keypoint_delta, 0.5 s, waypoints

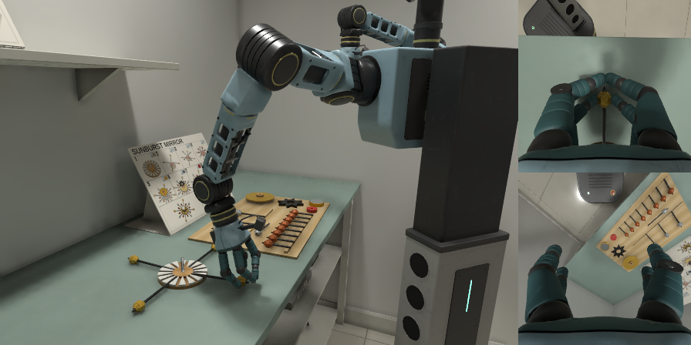R 283 20 1196, 0 100 0, -93 0 -36, 112, tips 19 -66 131, 19 66 131, -19 66 131, -19 -66 131. L -23 425 739, 35 93 -15, -40 0 -92, 0, tips 19 7 128, 19 -5 127, -19 -17 131, -19 16 131. Base. Camera 464, 0 24 97, 100 -1 0

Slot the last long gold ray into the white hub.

R501500500m500500500r500500500 L497516502499499500499499500t500500500i500502499m500515494r500485495 B500501499
